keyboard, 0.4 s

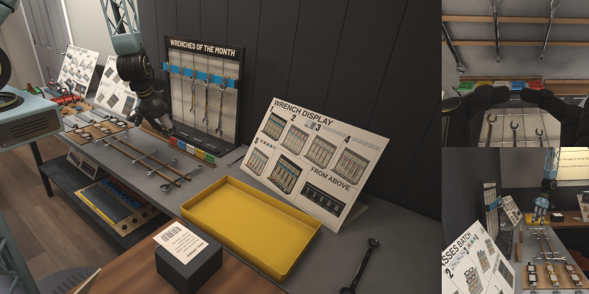R -206 451 927, 19 93 30, -75 -6 66, 13, tips 0 -19 158, 30 123 159, 0 17 160, -30 123 158. Camera 1437, 1 48 88, 100 -3 0

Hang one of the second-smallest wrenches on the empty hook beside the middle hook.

> a9 f24 s34 k6 j7
